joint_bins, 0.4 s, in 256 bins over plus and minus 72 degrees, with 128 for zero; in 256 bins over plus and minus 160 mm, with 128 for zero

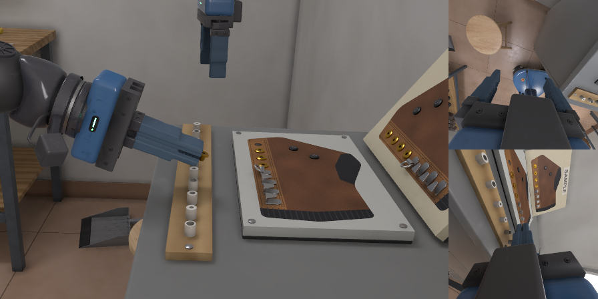R joints -27 -24 107 -70 -42 -11, 456 -178 41, 92 -23 -33, 32 -6 94, 2. L joints -2 23 83 0 -106 -1, 568 200 49, 0 0 -100, -5 -100 0, 94. Torso joints 842. Base. Camera 350 -703 266, 25 89 -38, 97 -24 5

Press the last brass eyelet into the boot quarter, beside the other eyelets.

124 143 125 143 126 92 0 124 135 116 135 130 86 128 128 128 128 128
